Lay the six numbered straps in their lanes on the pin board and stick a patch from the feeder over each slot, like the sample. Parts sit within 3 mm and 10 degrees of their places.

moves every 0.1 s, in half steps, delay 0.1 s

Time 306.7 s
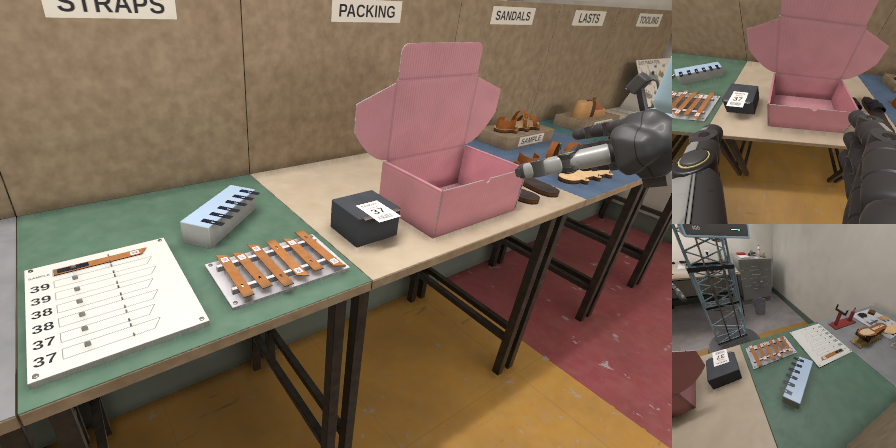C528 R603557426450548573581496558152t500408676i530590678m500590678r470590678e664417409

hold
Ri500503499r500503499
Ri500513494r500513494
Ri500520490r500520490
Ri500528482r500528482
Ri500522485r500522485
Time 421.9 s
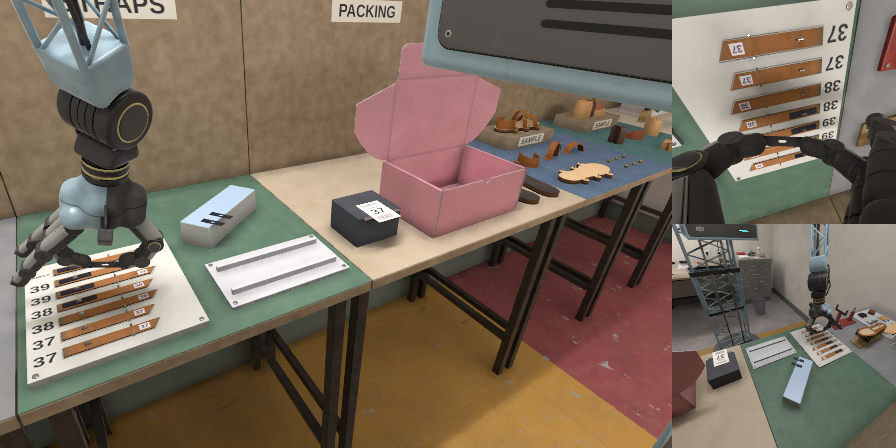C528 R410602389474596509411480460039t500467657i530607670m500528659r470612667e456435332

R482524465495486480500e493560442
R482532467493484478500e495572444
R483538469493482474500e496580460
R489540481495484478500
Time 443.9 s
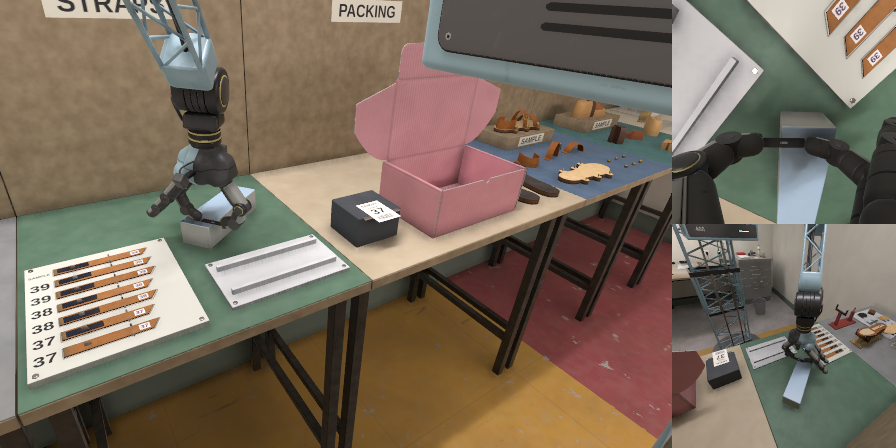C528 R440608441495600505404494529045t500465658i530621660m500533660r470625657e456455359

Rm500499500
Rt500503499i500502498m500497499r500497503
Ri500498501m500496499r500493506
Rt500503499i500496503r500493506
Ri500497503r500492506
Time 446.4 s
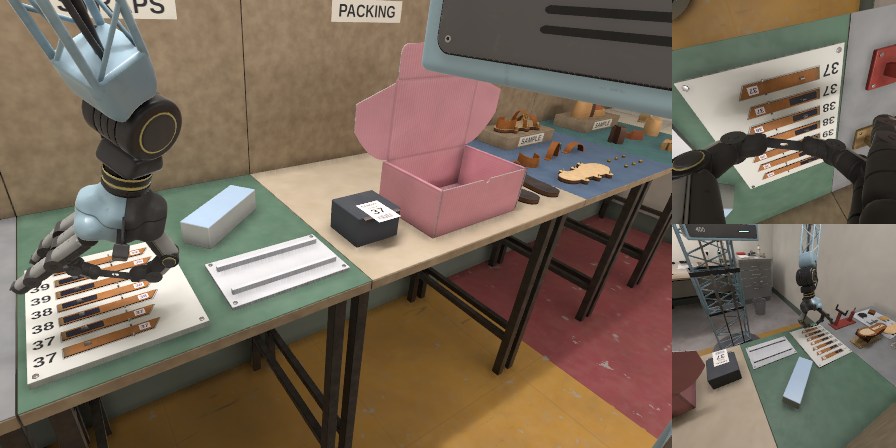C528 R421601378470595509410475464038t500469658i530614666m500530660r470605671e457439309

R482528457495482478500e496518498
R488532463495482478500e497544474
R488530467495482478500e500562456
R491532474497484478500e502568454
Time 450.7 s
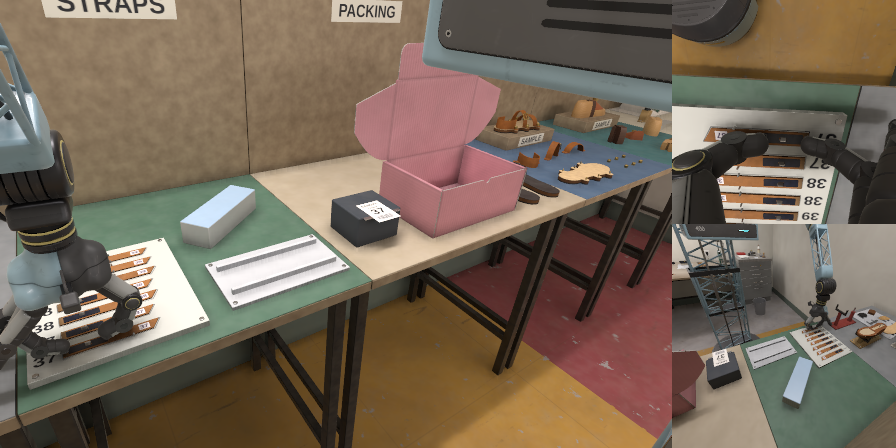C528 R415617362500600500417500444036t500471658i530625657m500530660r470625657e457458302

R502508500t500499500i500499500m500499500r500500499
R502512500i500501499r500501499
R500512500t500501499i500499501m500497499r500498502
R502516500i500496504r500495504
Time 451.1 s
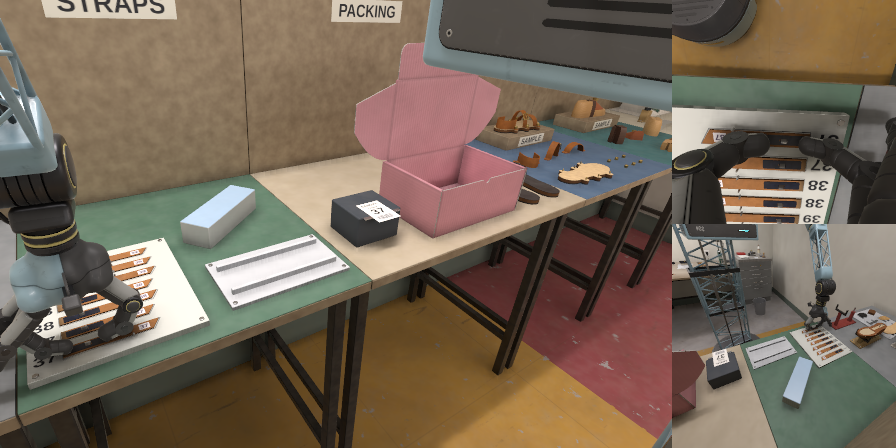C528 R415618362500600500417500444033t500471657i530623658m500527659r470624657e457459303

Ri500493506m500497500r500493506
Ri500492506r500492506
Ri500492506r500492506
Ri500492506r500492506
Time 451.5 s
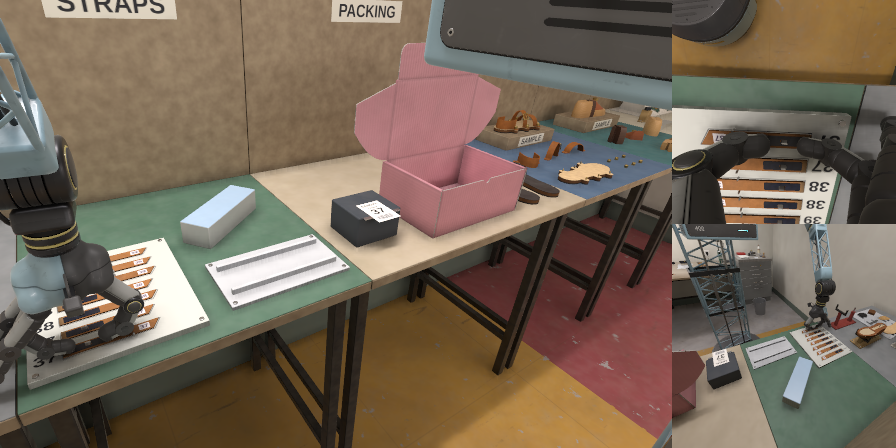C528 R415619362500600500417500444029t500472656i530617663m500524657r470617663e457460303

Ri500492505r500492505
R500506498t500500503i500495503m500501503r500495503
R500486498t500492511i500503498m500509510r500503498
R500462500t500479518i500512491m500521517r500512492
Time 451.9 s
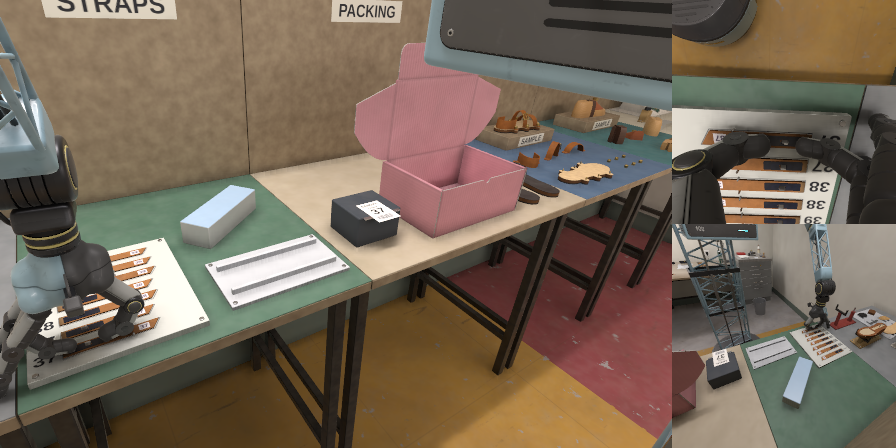C528 R415618362500600500417500444028t500472657i530608669m500524658r470608669e457459302

R504432504502498504500t500473517i500514490m500525516r500514490
R510412508504496510500i500512491r500512491
R515406513505494516500m500514505
R517414515505492520500t500494501
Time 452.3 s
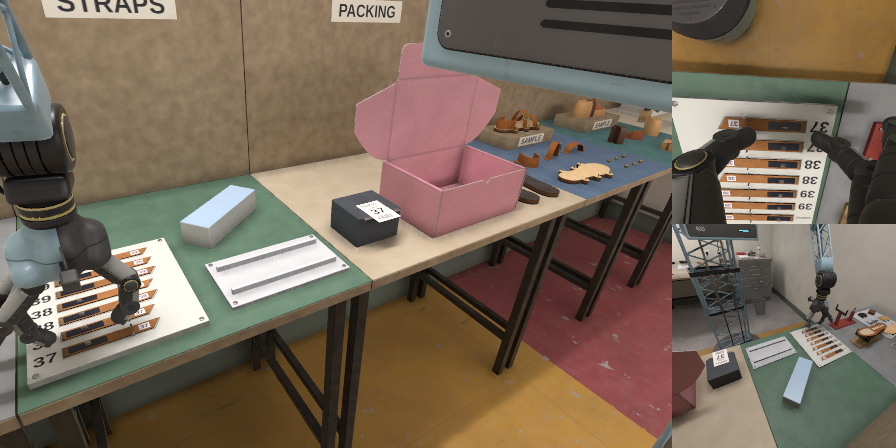C528 R416604363495600502418497442079t500447675i530624658m500549676r470623658e459441301

R519428519507492522500t500497500e515410517
R521438521507492522500e518428503
R523444519507490522500r500502498e517458483
R523448519507490522500e518486449
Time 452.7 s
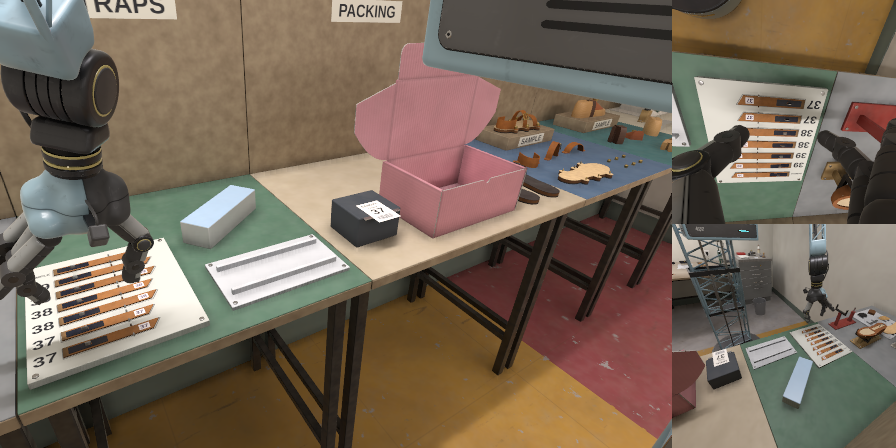C528 R420590367480598505423488438089t500442676i530624658m500555678r470623658e461427303

R519456519509492520500e517502441
R513466515507494516500e512508455
R506478508503496512500e507506472
R502492504
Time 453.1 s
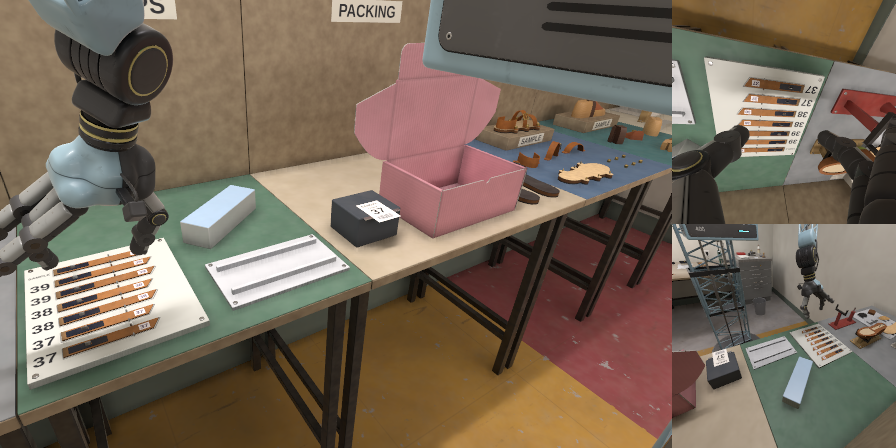C528 R424580371466594509429480433089t500442676i530624658m500555678r470623659e465426294

hold
R500500500
hold
hold
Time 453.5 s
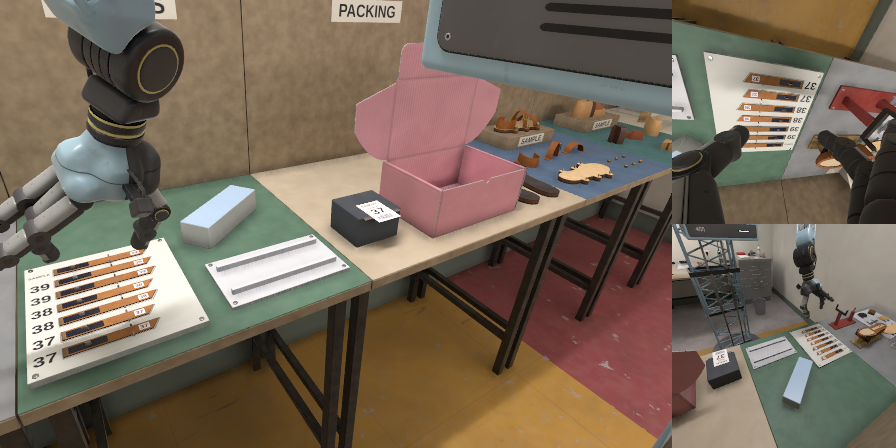C528 R424579371463593509430479432089t500442676i530624658m500555678r470623659e465426293

hold
hold
hold
hold
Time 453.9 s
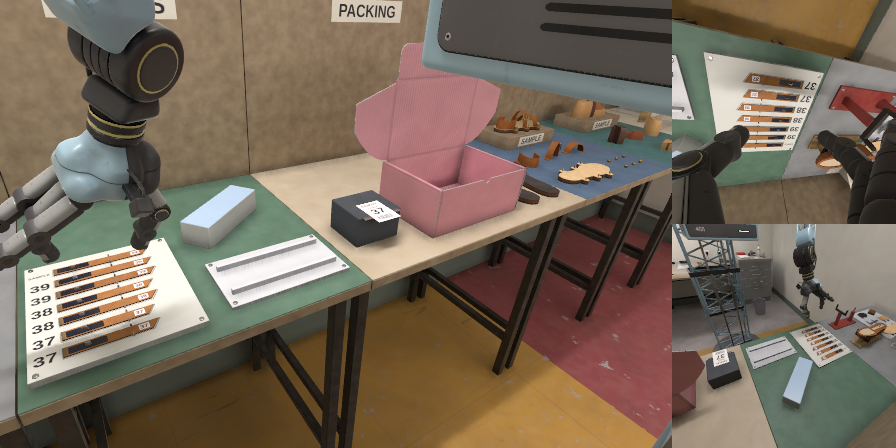C528 R424579371463593509430479432089t500442676i530624658m500555678r470623659e465426292

hold
hold
hold
hold
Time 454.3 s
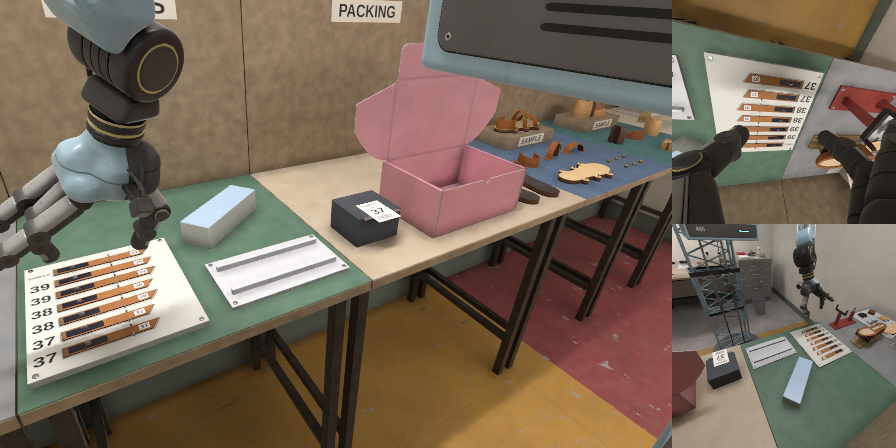C528 R424579371463593509430479432089t500442676i530624658m500555678r470623659e465426292

done
